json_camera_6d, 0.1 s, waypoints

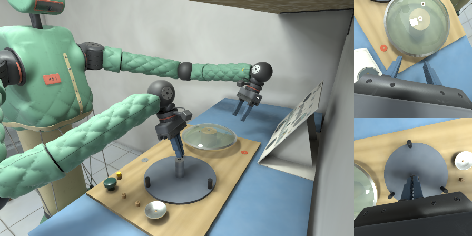R 10 117 716, 29 93 24, -50 36 -79, 4. L 280 -11 960, -39 89 26, -26 -37 89, 57. Base. Camera 1325, -3 -92 -39
{"right": {"position": [0.010, 0.117, 0.716], "rotation": [0.818, -0.109, -0.564, -0.498, 0.355, -0.791], "gripper": 0.004}, "left": {"position": [0.280, -0.011, 0.960], "rotation": [-0.887, -0.277, -0.370, -0.256, -0.374, 0.892], "gripper": 0.057}, "base": [0.000, 0.000, 0.000]}

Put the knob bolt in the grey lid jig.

{"right": {"position": [0.010, 0.123, 0.718], "rotation": [0.819, -0.109, -0.564, -0.498, 0.355, -0.791], "gripper": 0.000}, "left": {"position": [0.280, -0.011, 0.959], "rotation": [-0.887, -0.277, -0.371, -0.256, -0.374, 0.891], "gripper": 0.057}, "base": [0.000, 0.000, 0.000]}
